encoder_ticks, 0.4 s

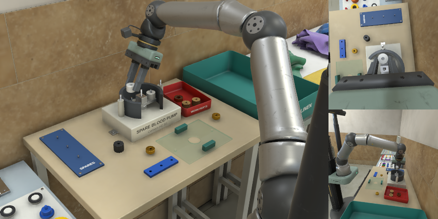R joints 44 47 52 70 -9 77 -90, 635 -72 140, 0 45 -90, 100 -1 0, 27. Torso joints 414. Camera -239 576 710, 64 -57 -52, -66 -75 1
2545,2588,2636,2849,1944,2923,1021,27,414

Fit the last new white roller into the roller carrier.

2546,2595,2631,2866,1940,2902,1017,0,414
